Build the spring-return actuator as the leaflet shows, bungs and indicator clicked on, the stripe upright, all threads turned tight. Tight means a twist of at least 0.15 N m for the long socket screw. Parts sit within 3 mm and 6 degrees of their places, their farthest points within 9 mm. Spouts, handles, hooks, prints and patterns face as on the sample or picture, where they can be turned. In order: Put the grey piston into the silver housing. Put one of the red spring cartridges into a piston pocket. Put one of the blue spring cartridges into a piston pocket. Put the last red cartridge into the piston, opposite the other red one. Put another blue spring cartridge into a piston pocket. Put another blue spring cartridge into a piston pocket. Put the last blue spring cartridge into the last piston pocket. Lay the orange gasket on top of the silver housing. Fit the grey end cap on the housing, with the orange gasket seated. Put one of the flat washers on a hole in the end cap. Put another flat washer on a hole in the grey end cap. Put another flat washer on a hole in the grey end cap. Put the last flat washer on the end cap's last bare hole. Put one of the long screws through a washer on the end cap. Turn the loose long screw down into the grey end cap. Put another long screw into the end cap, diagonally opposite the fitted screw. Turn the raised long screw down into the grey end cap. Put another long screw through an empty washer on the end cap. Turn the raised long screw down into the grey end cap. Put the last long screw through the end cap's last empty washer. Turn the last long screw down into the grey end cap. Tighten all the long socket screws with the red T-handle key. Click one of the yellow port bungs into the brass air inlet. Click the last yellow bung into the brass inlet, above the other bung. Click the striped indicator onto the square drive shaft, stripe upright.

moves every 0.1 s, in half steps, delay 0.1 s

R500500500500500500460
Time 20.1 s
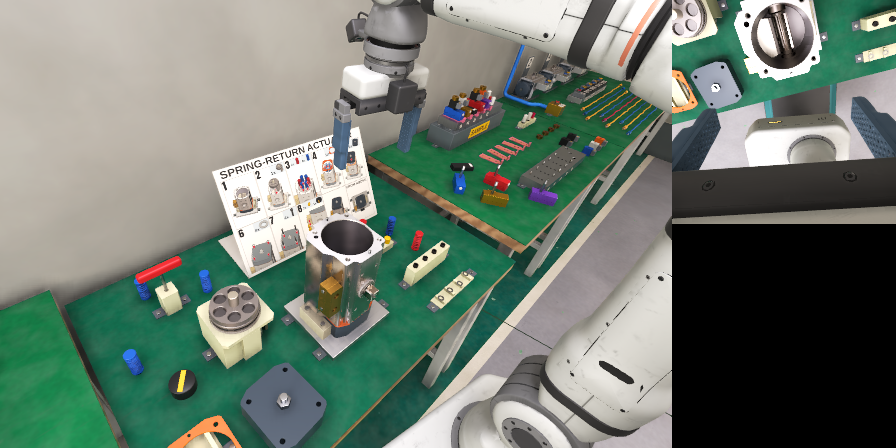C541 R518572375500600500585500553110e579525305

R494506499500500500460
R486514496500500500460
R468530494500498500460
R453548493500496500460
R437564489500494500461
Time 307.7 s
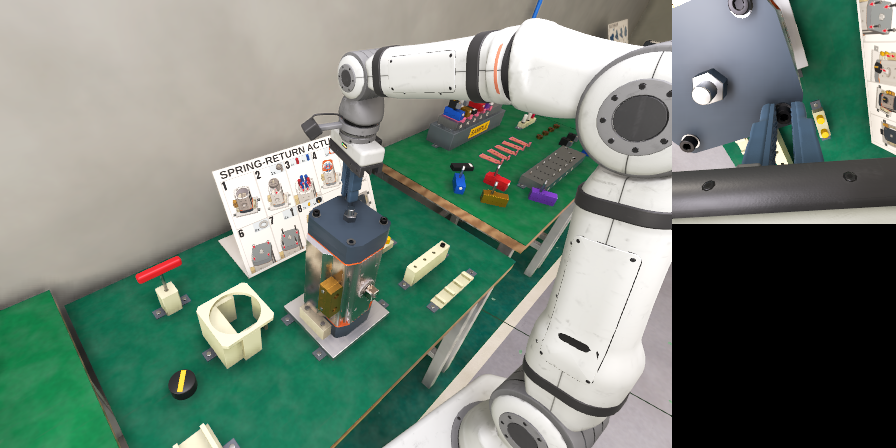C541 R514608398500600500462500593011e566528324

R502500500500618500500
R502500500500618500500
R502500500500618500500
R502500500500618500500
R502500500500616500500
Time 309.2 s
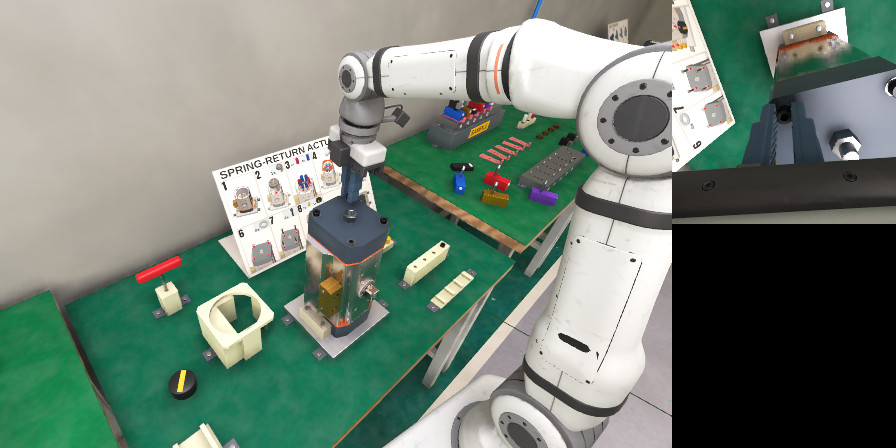C541 R514609398499600500550501414011e566528324

hold
R502500500500500500510
R502500500500500500507
hold
hold
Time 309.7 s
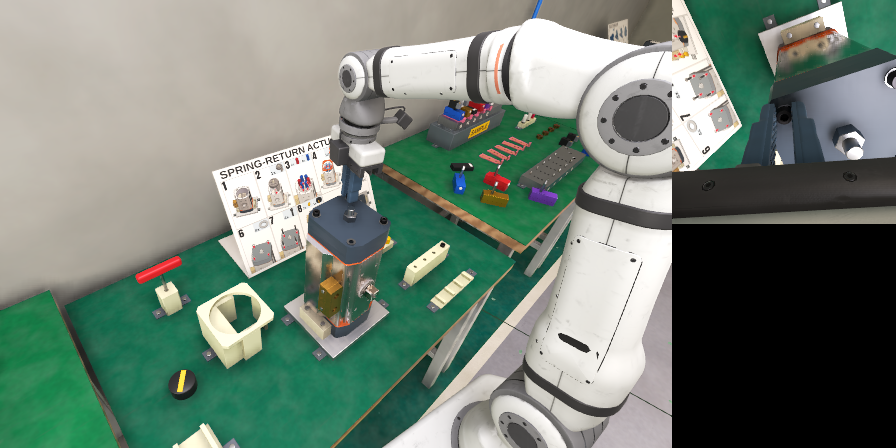C541 R514609398499600500547501412017e566528324

R500498500500496498500
R498498500500462498500
R498500500500418500500
R500500500500390500500
R502500500500384500500
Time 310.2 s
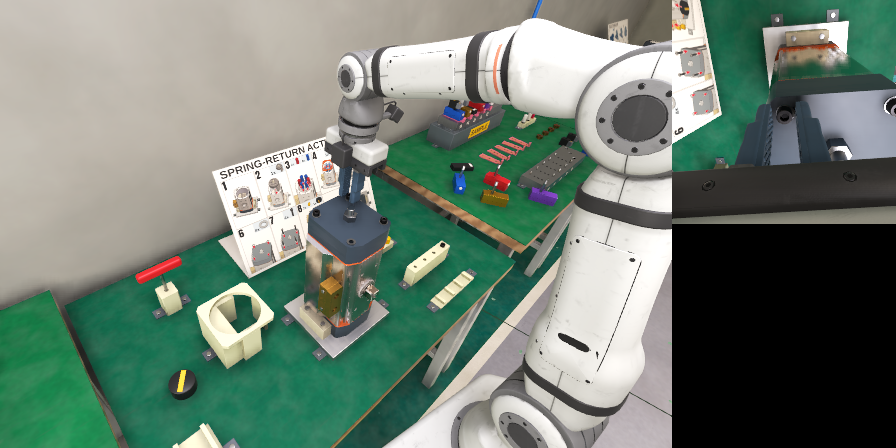C541 R514609398500600500575500434018e566528324

R500500500500384500500
R500500500500384500500
R500500500500382500500
R500500500500382500500
R500500500500382500500
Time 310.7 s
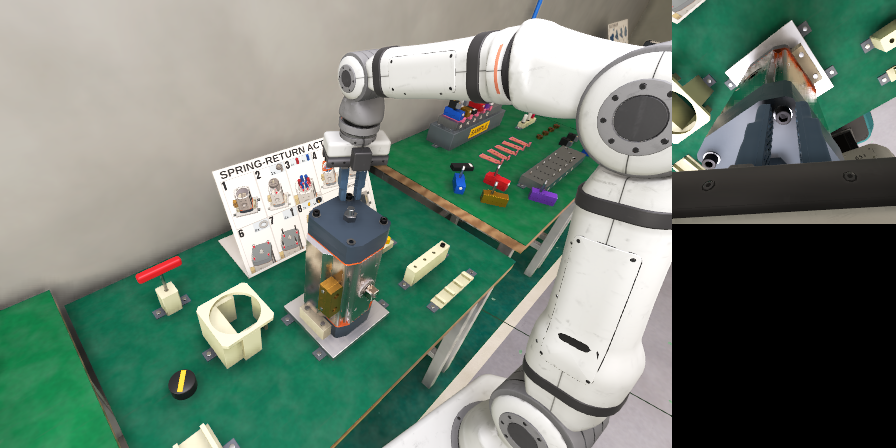C541 R514609398500600501595500530018e566528324

R500498500500382500500
R500498500500382500500
R500500500500384500500
R500500500500384500500
R500500500500384500500
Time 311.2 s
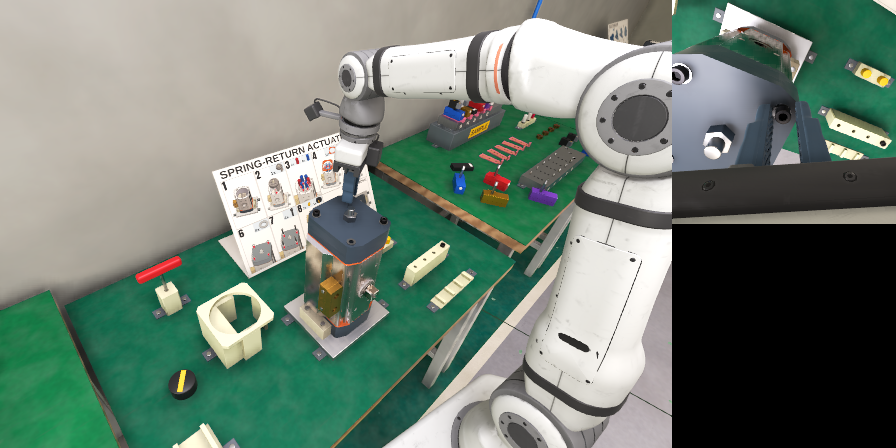C541 R514609398499600500523500597018e566528324

R500500500500382500500
R500500500500382500500
R500500500502382500500
R500500500502382500500
R500500498500382500500
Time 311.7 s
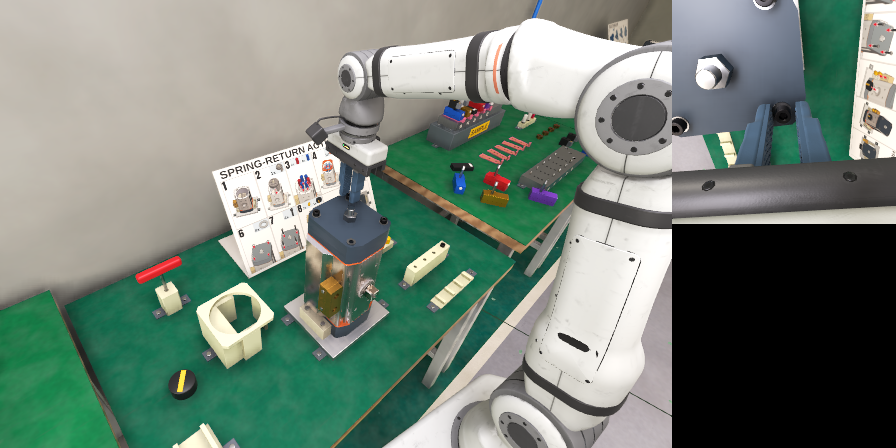C541 R514609398499600500429499570018e566528324

R500498500500384500500
R500498500500384500500
R500500500500386500500
R500500500500420500500
R500500500500464500500
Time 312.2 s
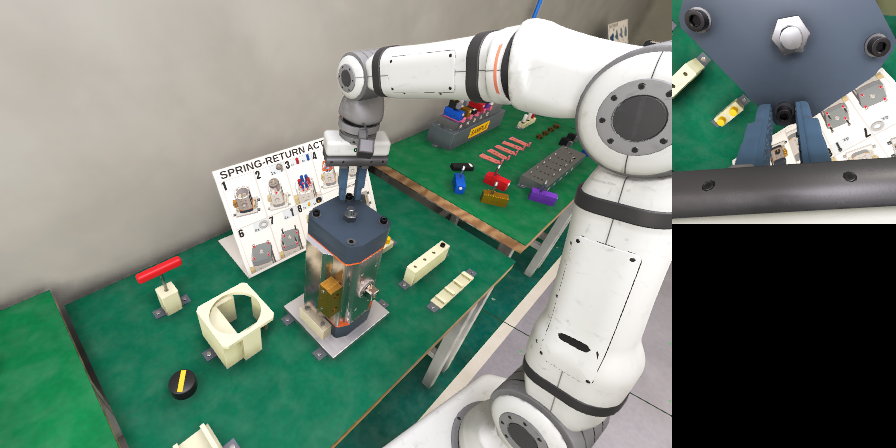C541 R514609398500600500403500478018e566528324

R502498500500492500500
R500500500500498500489
R500500500
hold
hold
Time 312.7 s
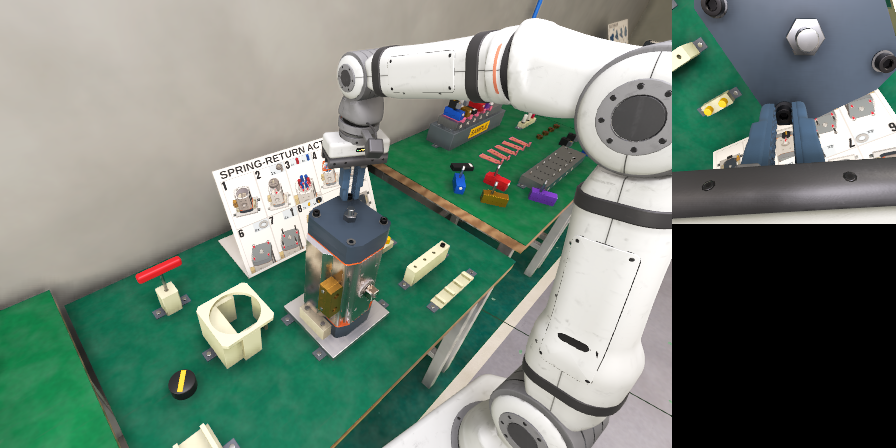C541 R514608398500600500405500470012e566528324

R502500500500504500500
R502500500500538500500
R502500500500582500500
R502500500500610500500
R500500500500616500500
R500500500500616500500
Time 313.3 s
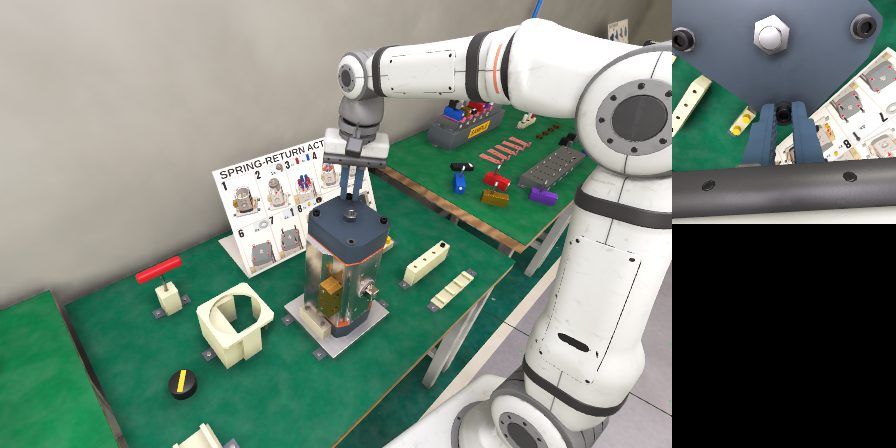C541 R514609398500600500401500516012e566528324

R500500500500618500500
R500500500500618500500
R500500500500618500500
R500500500500616500500
R500500500500616500500
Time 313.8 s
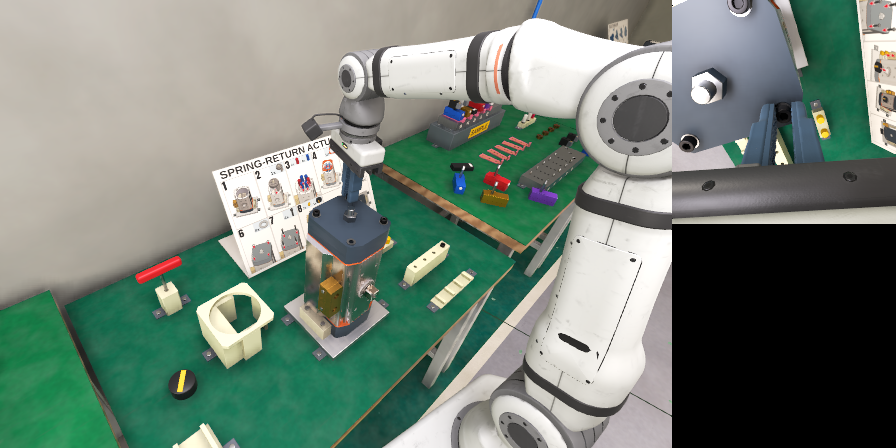C541 R514609398500600500463500593012e566528324

R500500500500618500500
R500500500500618500500
R500500502500618500500
R500500502500618500500
R500500502500618500500
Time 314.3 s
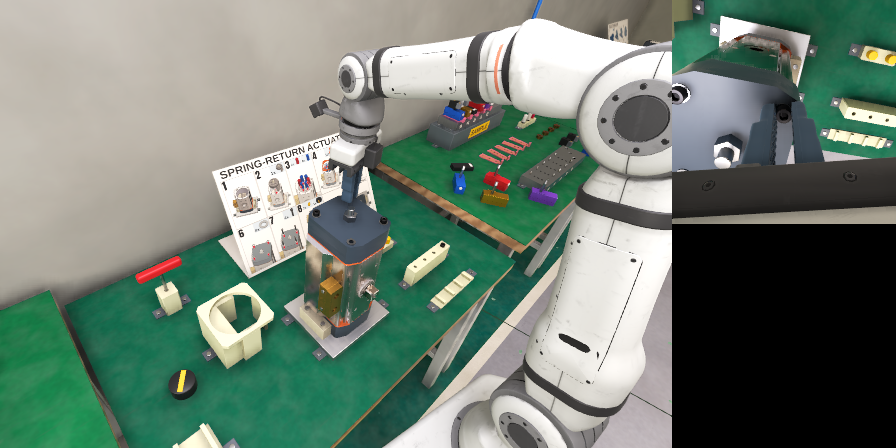C541 R514609398500600500560500580012e566528324

R500500502500616500500
R500500502500616500500
R500500502500618500500
R502500500500618500500
R500500500500618500500
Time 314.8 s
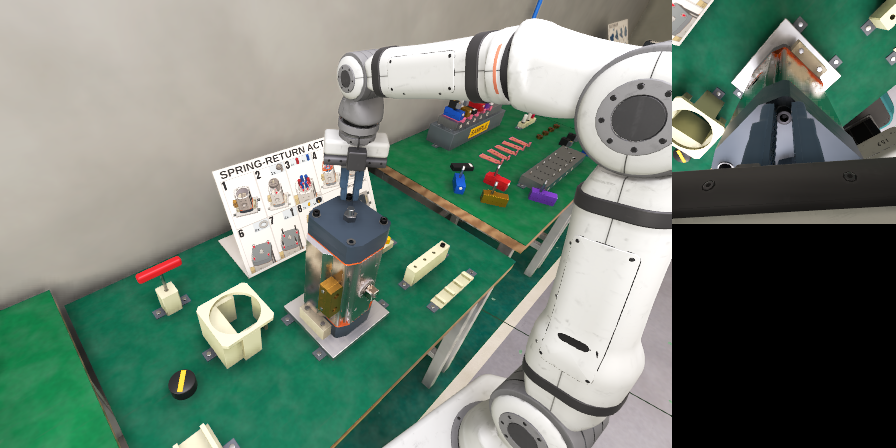C541 R514609398500600500600500490012e566528324

R500500500500618500500
R500500500500616500500
R500500500500582500500
R500500500500538500500
hold
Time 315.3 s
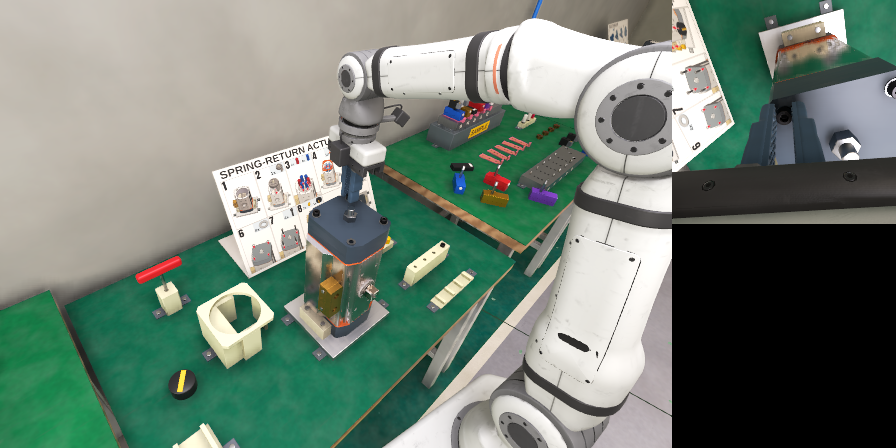C541 R514609398500600500550500414012e566528324

hold
R500500500500500500510
R500500500500500500508
hold
hold
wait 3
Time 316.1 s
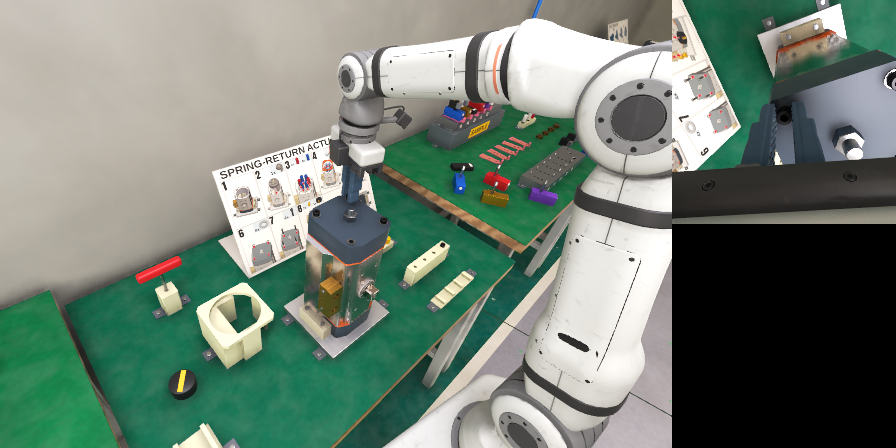C541 R514609398500600500547500412017e566528324

hold
hold
R500488500
R502474500
R517468508502494500500
R538474516500486500506
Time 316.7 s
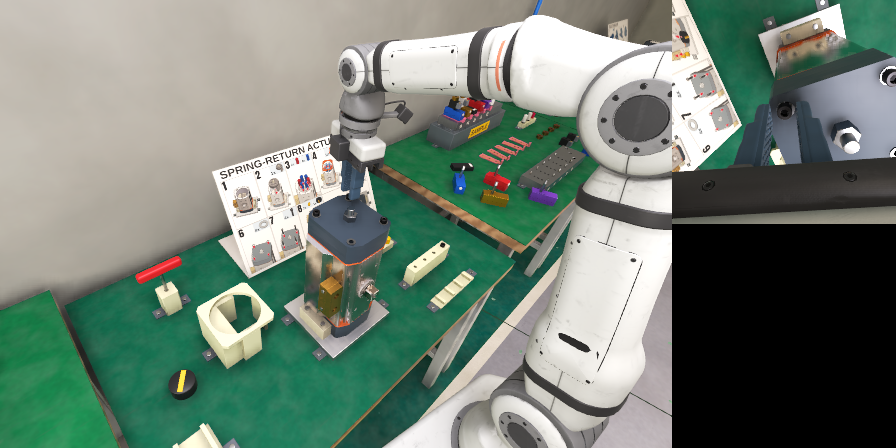C541 R514606398500600500547500412020e566528324

R563498529500480502500
R580528537500474500500
R590552540500470500500
R590560540500466500500
R588564540500464500500
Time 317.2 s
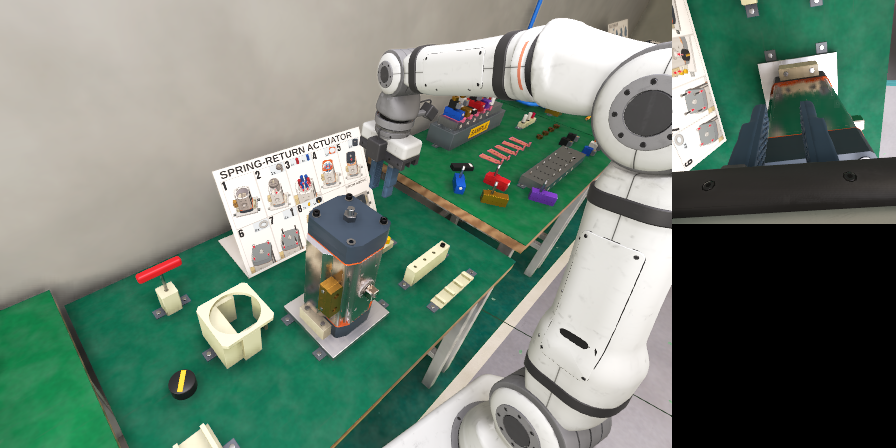C541 R532610406499600500565501424026e570527324

R586566540500462498500
R584570540502462498500
R582570537502462498500
R583570535500462500500
R582570537500462500500
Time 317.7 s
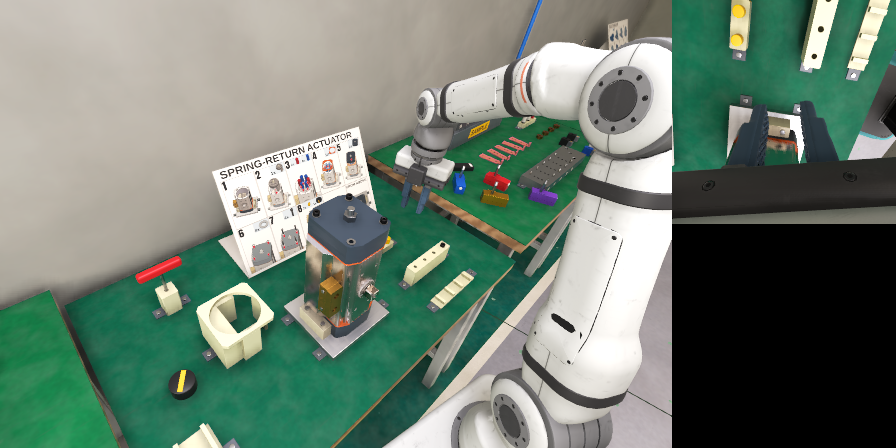C541 R554628416499600500586501449026e572529332

R584572540500462498500
R582572537502464498500
R580574537502466498500
R577576535500468500500
R567572532500472500500
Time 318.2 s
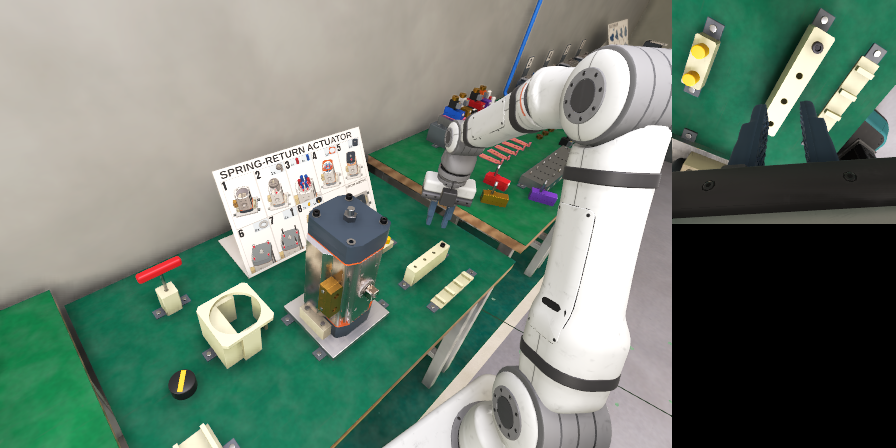C541 R575646425500600500598500479026e577534347

R554566524500476500500
R534552516502484498500
R519536508502490498500
R508520503
hold
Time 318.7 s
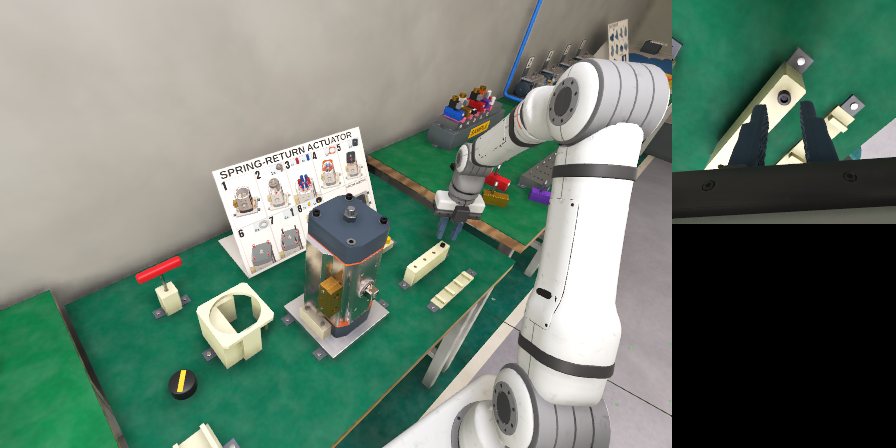C541 R585660430500600500600500494026e582541359

hold
hold
hold
R498514502
R498528502498498500500
R498534502
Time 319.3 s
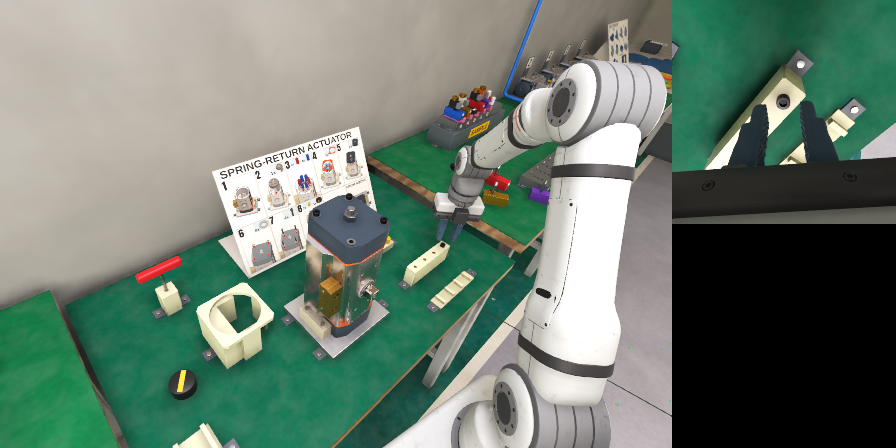C541 R585662430500600501600500495026e582541360

R498528502
R500516500
R500508500
hold
R500500500500500500482
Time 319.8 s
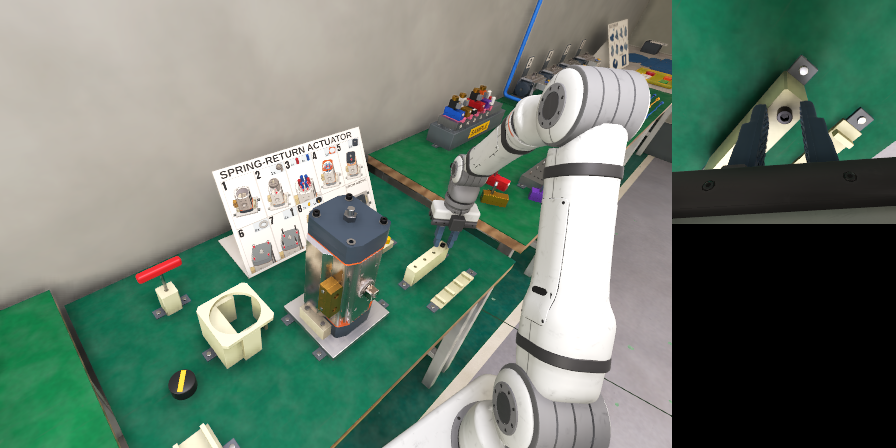C541 R585668431500600500600500495026e582544364

R500498500
hold
hold
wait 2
R500498500
R500484500
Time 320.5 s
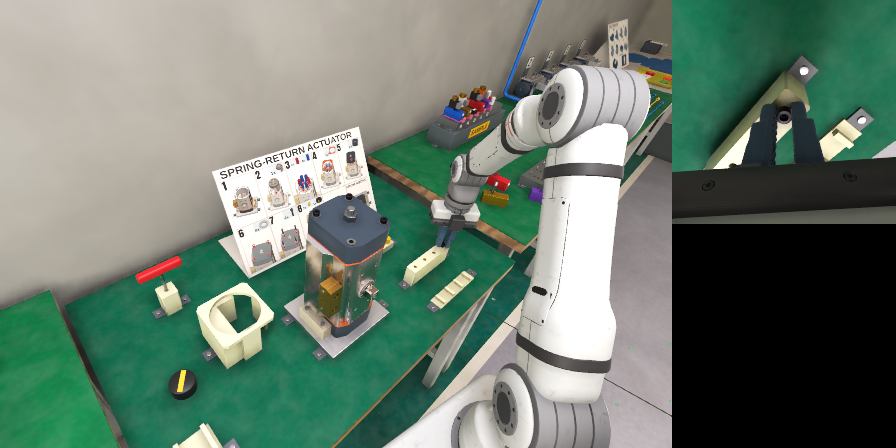C541 R585667431500600500600500495012e582544364

R500466500
R500444498502500500490
R500430498
R496416496500494500500
R489408493498488500500
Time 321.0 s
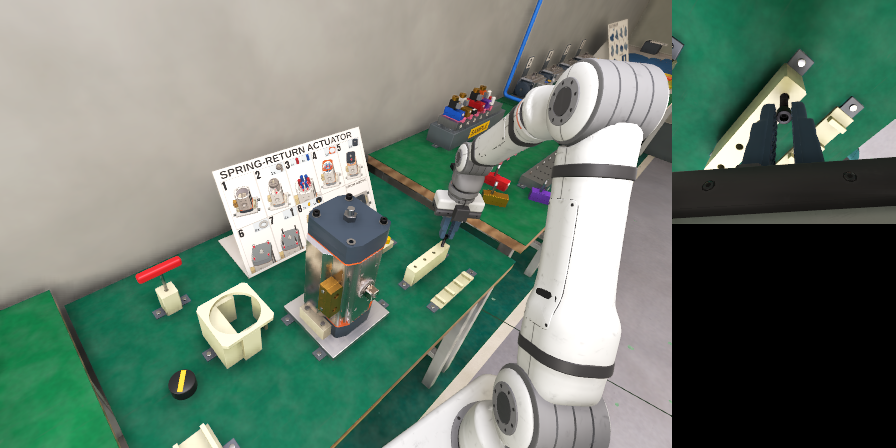C541 R585657430500600501600500495012e581540358

R474402479498480500500
R462398466500472500500
R451402454500468500500
R443408449500466500500
R438414445498464502500
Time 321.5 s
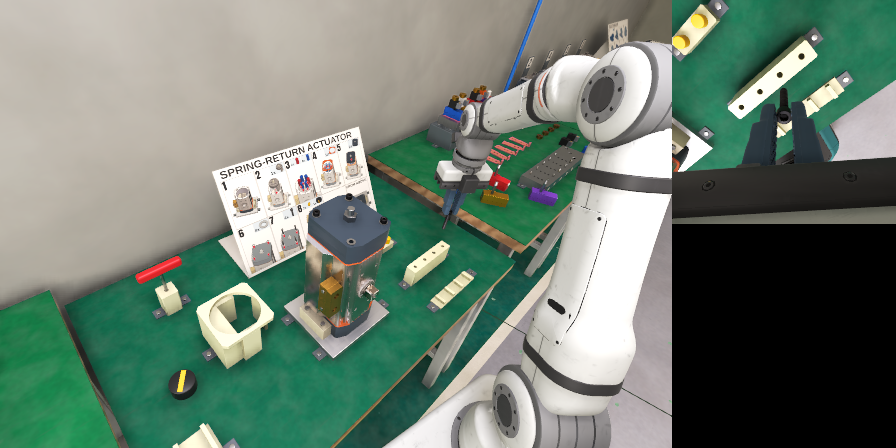C541 R578633424500600501599500514012e579532341

R434418440498464502500
R432424438498462500500
R430426438500462500500
R429428436500460502500
R427430433500460502500
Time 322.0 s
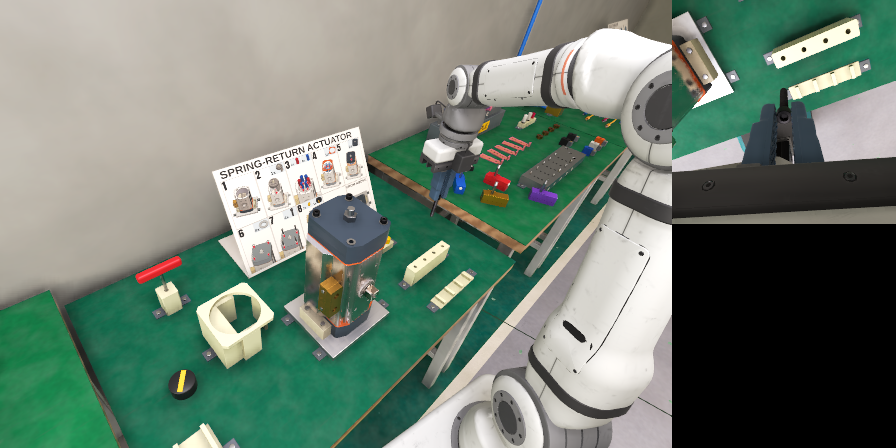C541 R561612409500600500589499545012e576527321

R425434433498460500500
R425434435498460500500
R423436433498460502500
R423438433500462502500
R421442431500464502500
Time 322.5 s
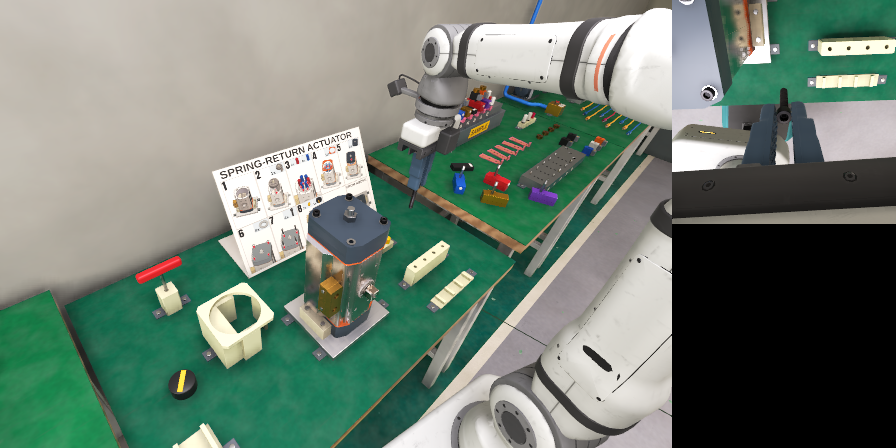C541 R542595392500600500568500573012e578525307

R419448429498464502500
R416456426498466502500
R416470426498468500500
R426498437500472500500
R441526451500478502500
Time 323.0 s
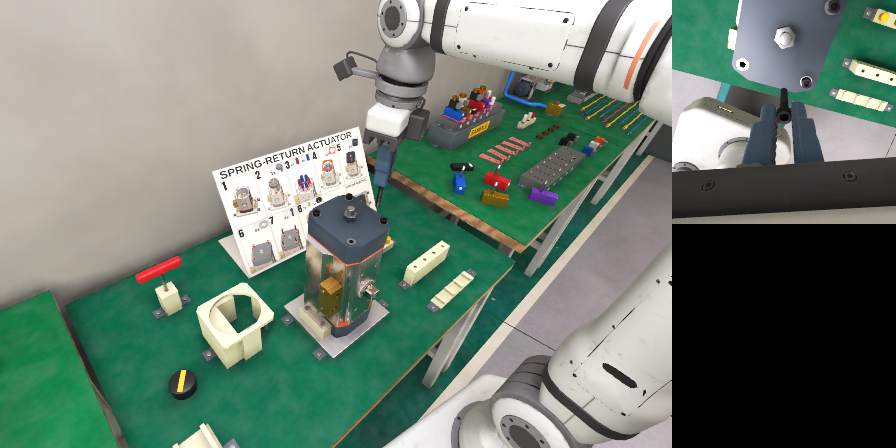C541 R521583374500600500542500591012e581525303

R465540472500486502500
R485536488498492502500
R496520498498496500500
R500506502500498500500
R500500500
